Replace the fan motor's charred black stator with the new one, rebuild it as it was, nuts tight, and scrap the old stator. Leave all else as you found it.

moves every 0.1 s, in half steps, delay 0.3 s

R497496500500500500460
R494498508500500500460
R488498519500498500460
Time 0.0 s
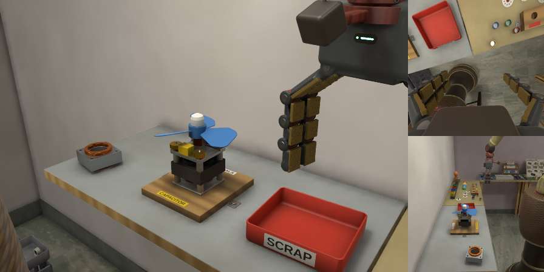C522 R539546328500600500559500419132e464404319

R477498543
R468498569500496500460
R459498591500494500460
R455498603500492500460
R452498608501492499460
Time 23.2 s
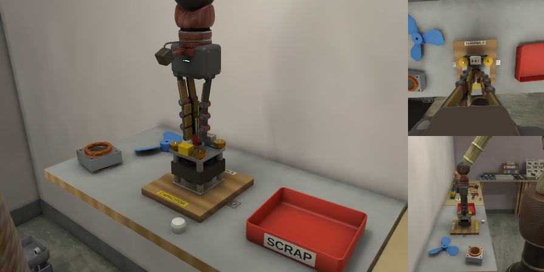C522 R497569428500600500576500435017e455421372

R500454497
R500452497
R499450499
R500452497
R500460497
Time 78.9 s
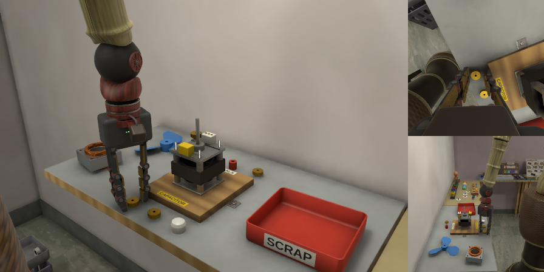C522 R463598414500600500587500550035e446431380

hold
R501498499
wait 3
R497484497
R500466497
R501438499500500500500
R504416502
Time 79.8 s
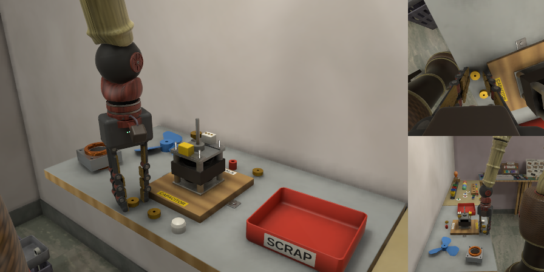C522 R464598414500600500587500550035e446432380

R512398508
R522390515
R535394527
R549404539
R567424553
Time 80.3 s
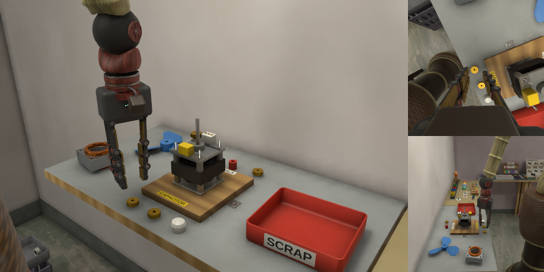C522 R464583415500600501587499550035e442420372

R578444562
R586466568
R589484568
R580510562
R565530551
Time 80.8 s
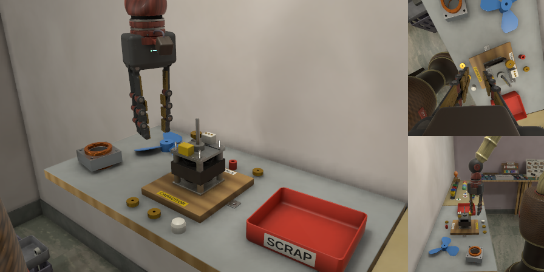C522 R478562425500600500587500550035e443413367

R540542529
R518542511
R503534500
R497524497
R499512499
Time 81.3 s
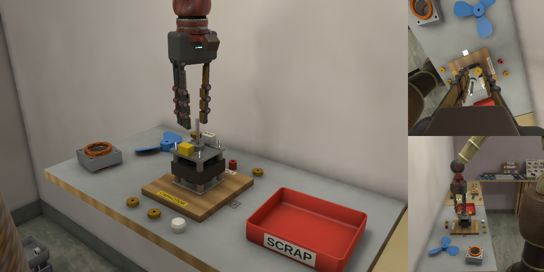C522 R496565440499600499587501550035e454423377

R500504497
hold
R499496496500500500482
hold
hold
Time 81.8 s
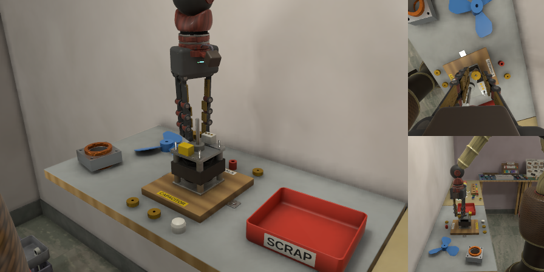C522 R496572440500600500587500550035e455427379

hold
hold
hold
hold
hold
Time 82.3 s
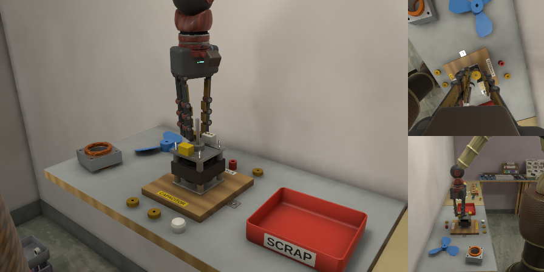C522 R496572440500600500587500550029e455427379

R500496497500500500492
hold
hold
hold
hold
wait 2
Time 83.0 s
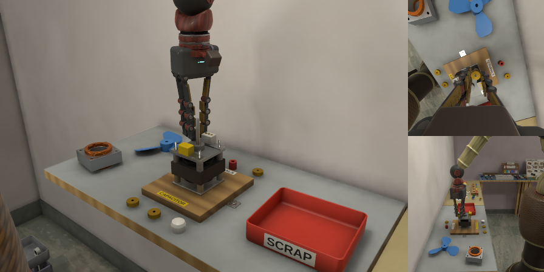C522 R496572440500600500587500550022e455427379

R499494499
R499490499
R500484497
R499484496
R499484496
R499486496
R500484497
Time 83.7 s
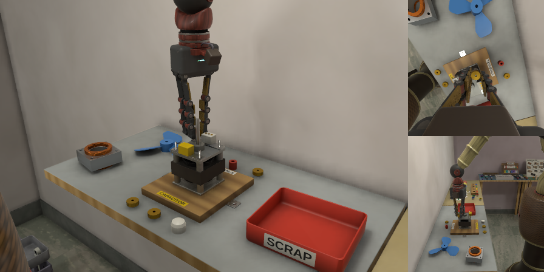C522 R496570440500600500587500550022e455426379

R500484497
R499486499
hold
hold
R500496497
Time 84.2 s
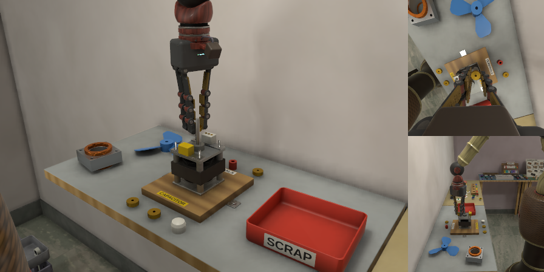C522 R496567440500600500587500550022e454424377

hold
R500494497
R503488503
R506482513
R515484538
R524492562
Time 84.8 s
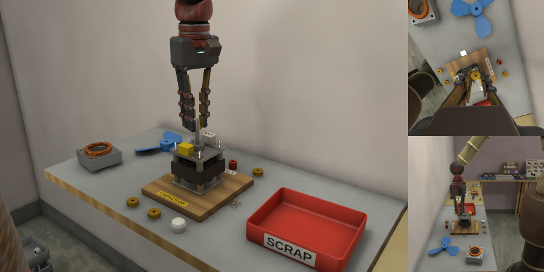C522 R496567440500600500587500550022e454424377

R533508581
R537524585
R532552574
R524574556
R512594535
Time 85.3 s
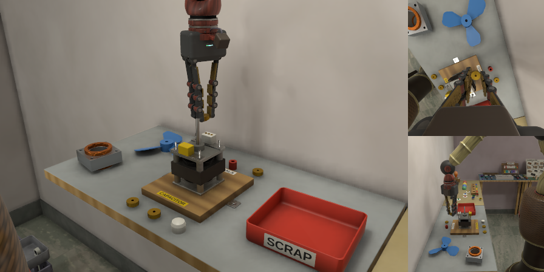C522 R502566454500600499587501550022e457430383

R509596522
R502590509
R501576501
R499552499
R499530496
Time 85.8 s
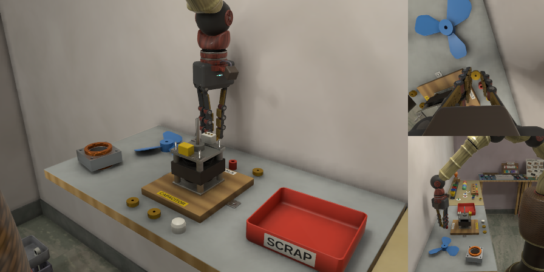C522 R507587466500600499587501550022e463450395

R500514497
R499508496
R499504496
hold
hold
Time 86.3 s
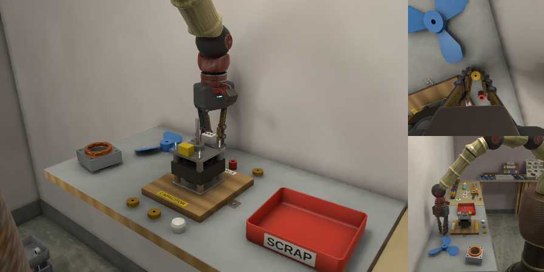C522 R507598467500600500587500550022e465459398

R499500499500500500513
hold
hold
hold
hold
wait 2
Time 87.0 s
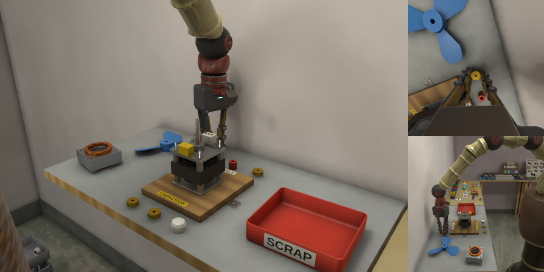C522 R507598467500600500587500550025e465460399

hold
hold
hold
R499484496
R499470496500502500500
R499442493500506500500
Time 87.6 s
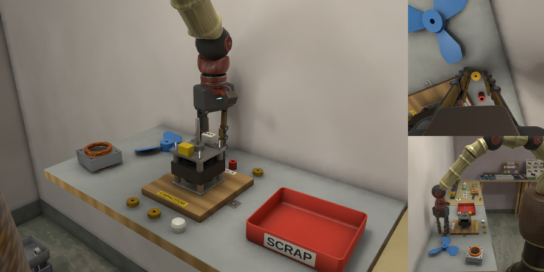C522 R507598467500600500587500550035e465460399

R497424484500510500540
R495402477501520499540
R492396464500530500540
R490396453500540500540
R486402443499550501540
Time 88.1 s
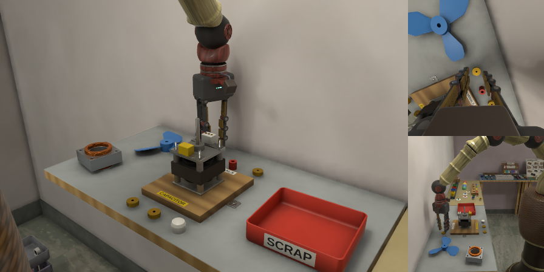C522 R507589466500600500589500547035e463452396

R482410433499560501540
R482414427499566501540
R481422420499570501537
R480434418499574501500
R480460418499572501500
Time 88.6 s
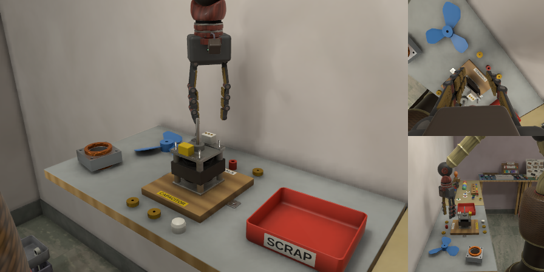C522 R504566454501600501599499512059e458431384

R481490423499568501500
R483532437499556501500
R488566454499542501500
R493588471499524501500
R497588484499512501500
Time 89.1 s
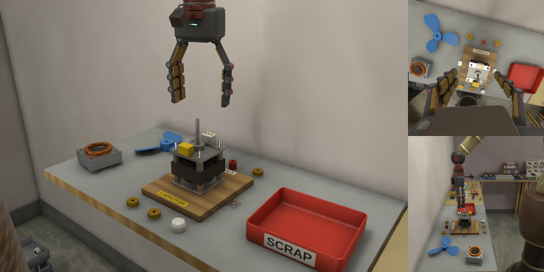C522 R499553435500600501588500453096e452416369

R498570491
R499548496
R499530496
R497520497501500499474
R497510497
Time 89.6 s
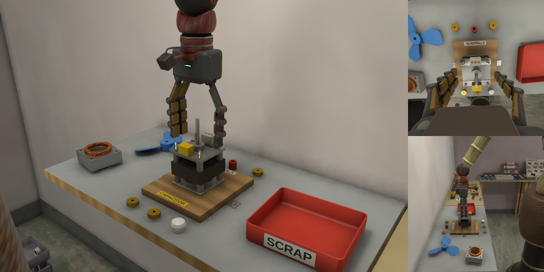C522 R497573429499600500576500435096e457424373

hold
R500498497
hold
hold
hold
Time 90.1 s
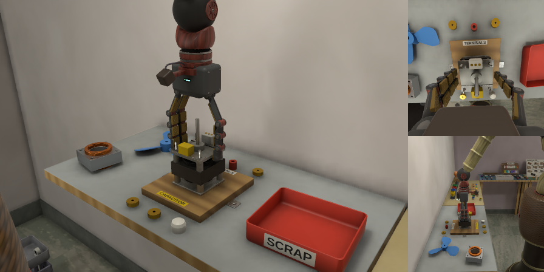C522 R497578429500600500576500435096e458427375

hold
hold
hold
hold
hold
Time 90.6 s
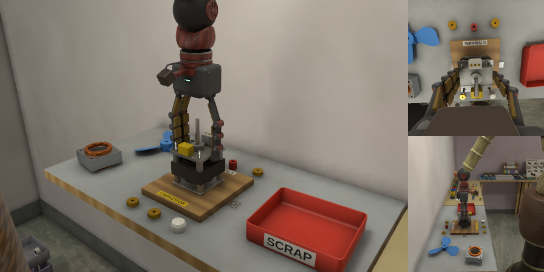C522 R497578429500600500576500435083e458427375

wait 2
R499488496
R500478497
R500464497
R500454497
R500446497
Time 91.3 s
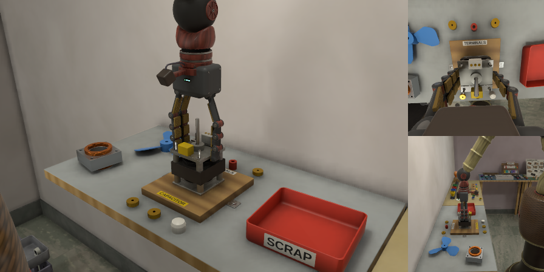C522 R497578428500600500576500435083e458427375

R500444497
R500446500
R499448499
R500448497
R500448497
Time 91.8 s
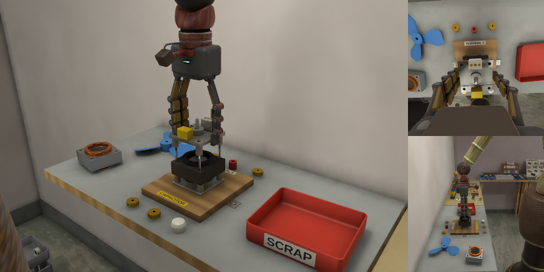C522 R497568428500600501576500435083e455421371

R500454497
R500462497
R500478497
hold
hold
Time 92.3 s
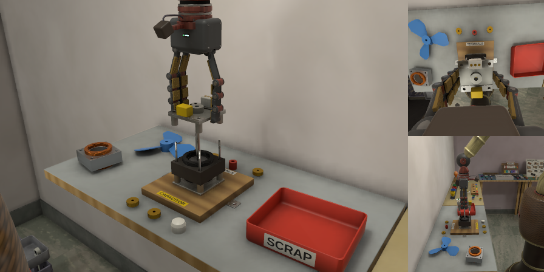C522 R497556428500600500576500435083e451414367

R503488497
R509478498
R529472496
R551476497
R580486495
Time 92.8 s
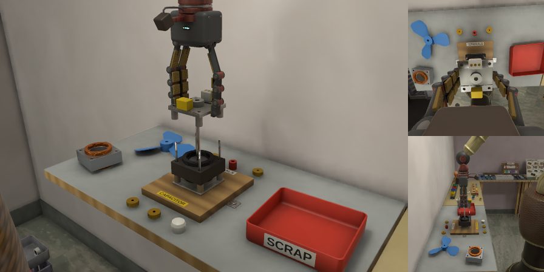C522 R498554428500600500576500435083e451413366

R599500496
R609510496
R612516496
R608526494
R605538494
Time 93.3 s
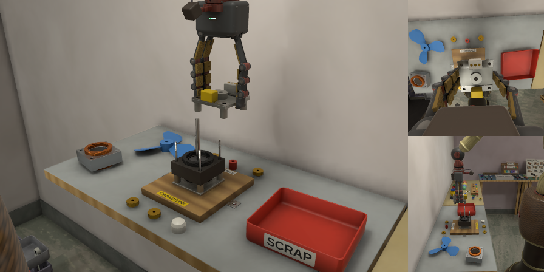C522 R512550428499600500576501435083e458416366

R595556495
R585572496
R564588496
R547598495
R527602497
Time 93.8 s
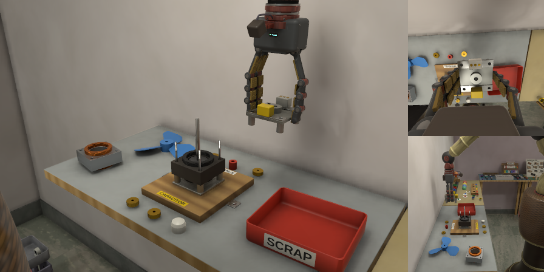C522 R539559428499600500576501435083e475430370

R514600498
R504586499
R500570497
R497546497
R497528497
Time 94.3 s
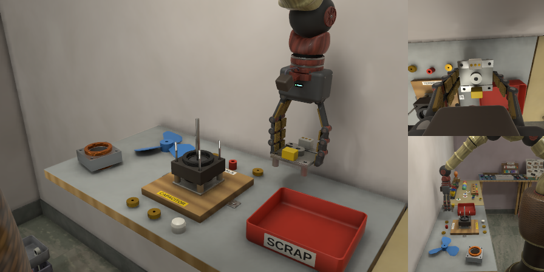C522 R551584428499600500576500435083e487450374

R499514499
R499508499
hold
hold
R497500497500500500513
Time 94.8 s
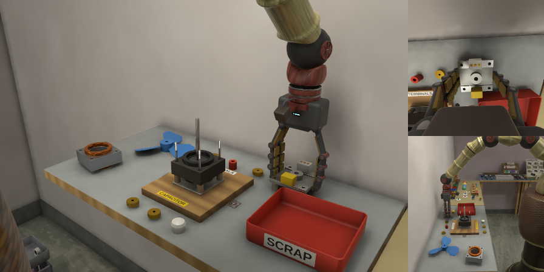C522 R551596428500600500576500435083e489458376

hold
hold
hold
hold
hold
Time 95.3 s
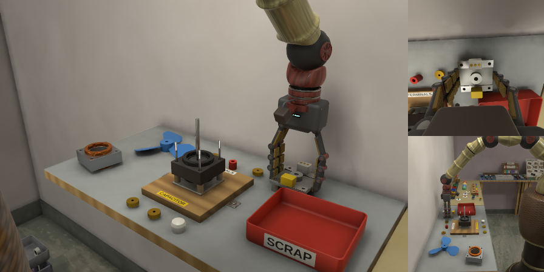C522 R551597428500600500576500435084e489459376

R499496496
hold
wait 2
R499484499
R499468499
R496440498
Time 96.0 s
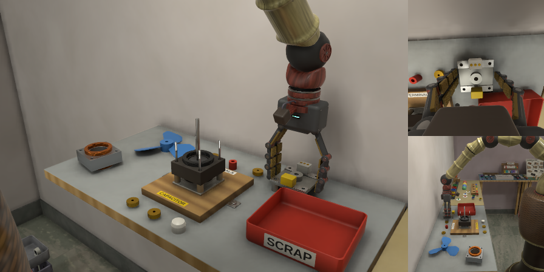C522 R551597427500600500576500435096e489459376

R489416497
R477398499
R463392498
R448396499
R435402500
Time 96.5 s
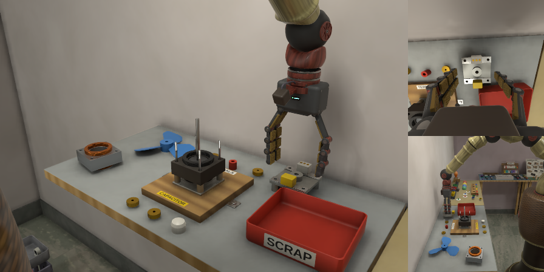C522 R550585427500600500576500435096e487451375

R421414499
R412424498
R402438499
R397448499
R391464499
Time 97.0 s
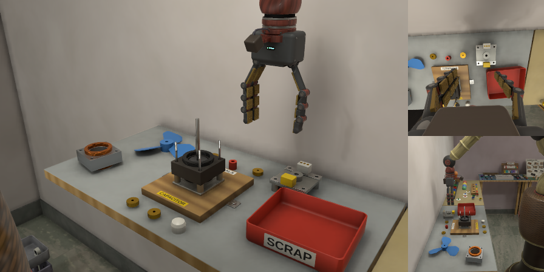C522 R535561428501600501576500435096e474430370

R388484499
R397518499
R415552499
R442586499
R466602498
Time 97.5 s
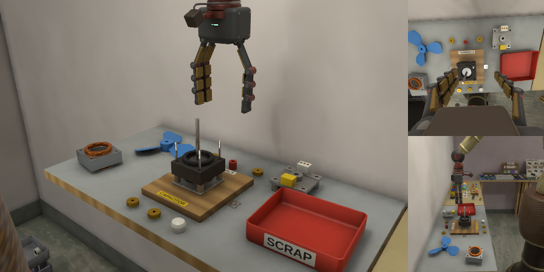C522 R508553428501600500576500435096e457416366

R485606498
R493598495
R497576494
R497554494
R500532497
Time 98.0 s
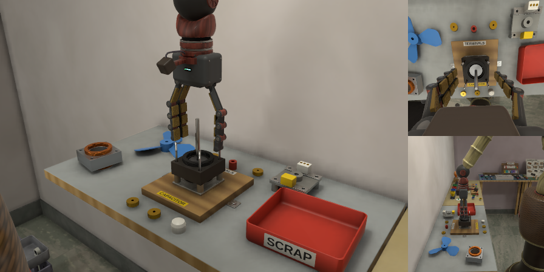C522 R498576429500600499576500435096e457424374

R499524499
hold
R500502497
R500496497
R499498496500500500474
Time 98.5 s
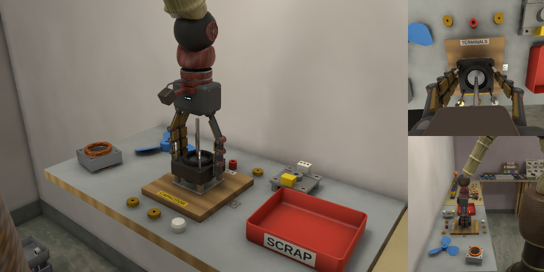C522 R497588429500600500576500435096e460433379

hold
hold
hold
hold
hold
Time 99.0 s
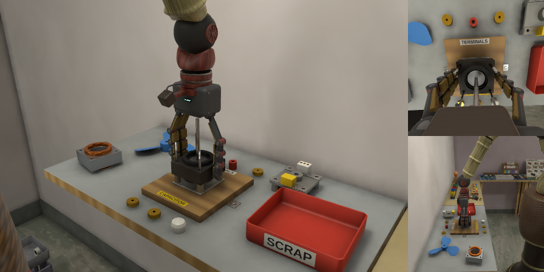C522 R497588428500600500576500435096e461434379

hold
hold
hold
hold
hold
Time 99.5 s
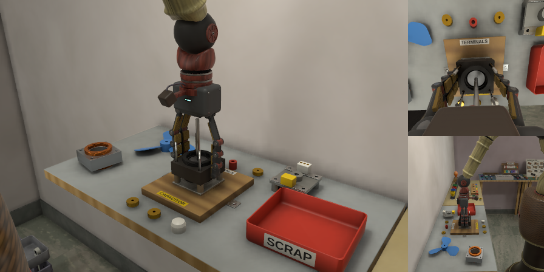C522 R497588428500600500576500435084e461434379

R500496497
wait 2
R500488497
R500478497
R499458499
R500436500
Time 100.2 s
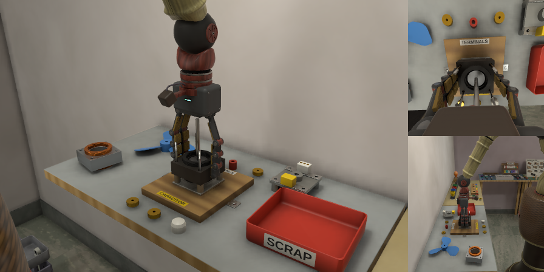C522 R497588428500600500576500435083e461433379

R500424500
R501416499
R501418499
R503422500
R501428499
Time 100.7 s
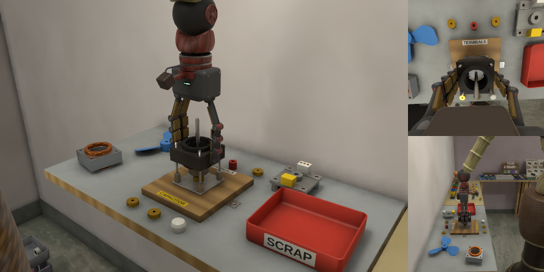C522 R497578428500600500576500435083e458428376

R501426499
R500426497
R500428497
R501438499
R501452499
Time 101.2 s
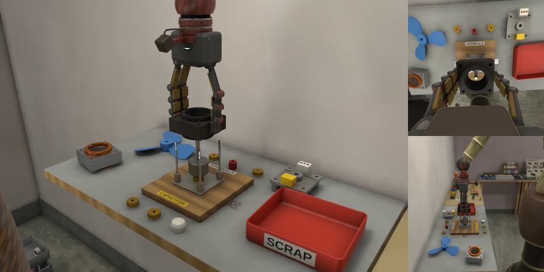C522 R497561428500600500576500435083e453418369

R499470499
hold
hold
R500490497
hold
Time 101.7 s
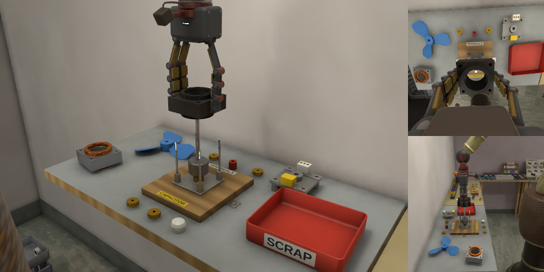C522 R497552428500600500576500435083e450412365

R503486492
R511478485
R528476472
R550478454500498500500
R570486437500496500500
R583490425
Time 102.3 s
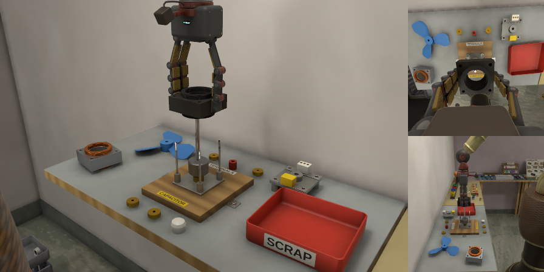C522 R498551428500600500576500435083e450412364

R587494421500498500500
R587498421500496500500
R586504422
R586510422500496497500
R582524426
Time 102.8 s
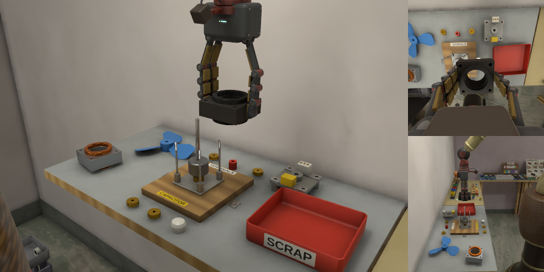C522 R516550413499600500577501437083e458412357

R577540430499496499500
R565562441
R553580452
R534594466
R521602478
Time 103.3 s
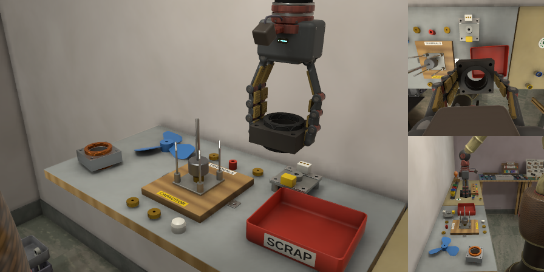C522 R537557395499600500579501439083e471417352

R506600489
R499592496501498499500
R497570500
R494544500
R497520503
